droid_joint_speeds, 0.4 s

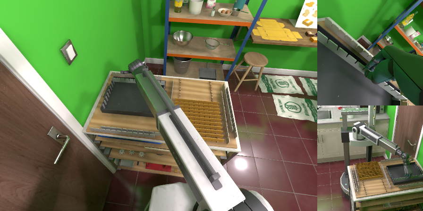R joints -35 86 225 -21 -54 36, 734 439 955, 1 1 -100, 99 12 1, 0, tips 15 41 122, 23 54 121, 7 53 123, -8 28 65, -17 31 57. Torso joints 698. Base. Head 10 53. Camera 27 186 1669, 59 11 -80, 18 -98 0

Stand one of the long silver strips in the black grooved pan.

[0.01, -0.03, 0.000, 0.01, 0.04, 0.01, 1.00, 0.000, 0.000, 0.000, -0.001, 0.005, 0.004, 0.001, -0.003, -0.001, 0.000, 0.000, 0.000, 0.000, 0.000, 0.000, 0.000, 0.000, 0.000, 0.000, 0.00, 0.00]
